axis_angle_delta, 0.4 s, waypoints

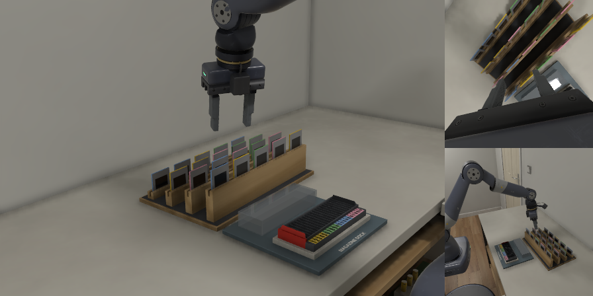R 634 44 179, 20 -8 -98, -32 -95 1, 57. Base. Camera -107 641 458, 75 -58 -33, -62 -78 -3

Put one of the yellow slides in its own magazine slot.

position: -2.8 -0.3 -2.3; rotation: 0.04 0.39 0.92 28.0
base: 0.0 0.0 0.0
